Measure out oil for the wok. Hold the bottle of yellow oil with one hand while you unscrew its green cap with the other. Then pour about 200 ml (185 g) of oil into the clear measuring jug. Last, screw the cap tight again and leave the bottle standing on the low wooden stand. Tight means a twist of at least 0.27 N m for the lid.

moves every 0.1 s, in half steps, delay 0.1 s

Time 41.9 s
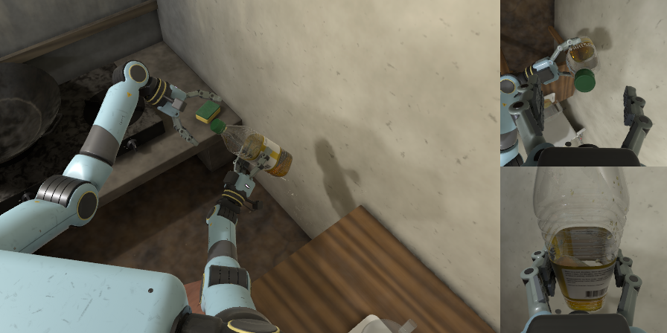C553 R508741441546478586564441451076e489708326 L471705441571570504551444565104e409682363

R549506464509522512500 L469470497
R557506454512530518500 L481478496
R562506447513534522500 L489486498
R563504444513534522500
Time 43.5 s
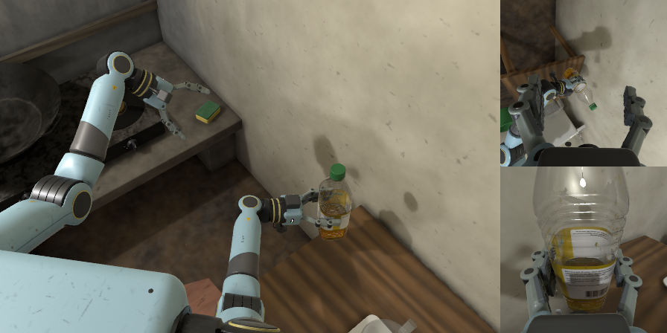C553 R560746392599513504505496400076e497716314 L466700440571570504552444565104e407682364

R531528464507518511500
R517542478505512505500
R508548490503506503500
R502546498
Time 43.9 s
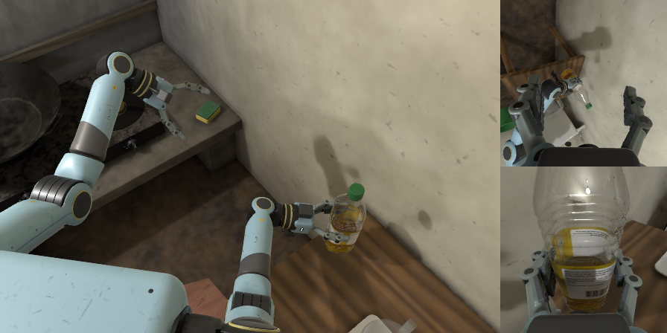C553 R565753387598518495495500400076e501715315 L466700440571570504551444565104e407682364

R500536500
R498524498
R498514500
R498508500
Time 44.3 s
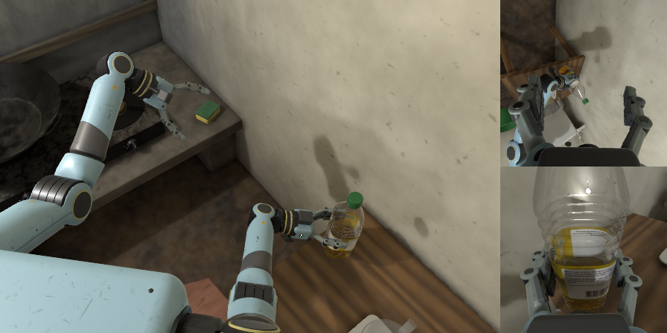C553 R565761387598519495495500400076e502713320 L466700440571570504552444565104e407682364

R500504500
hold
hold
hold
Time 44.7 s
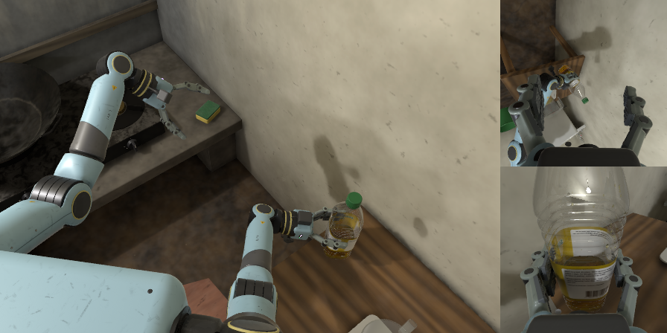C553 R565761387598518495495500400076e502712321 L466700440571570504551444565104e407682364

hold
hold
hold
hold
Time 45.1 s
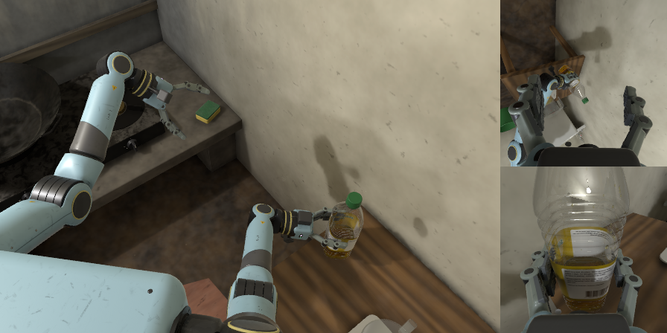C553 R565761387598518495495500400076e502712321 L466700440571570504551444565104e407682364

hold
hold
hold
hold
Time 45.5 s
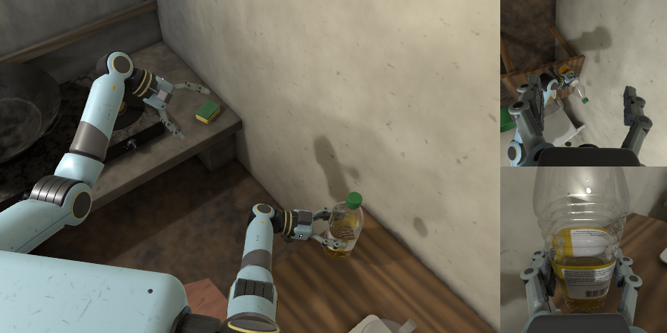C553 R565761387598518495495500400076e502712321 L466700440571570504551444565104e407682364

hold
hold
R500498500500500500500
hold
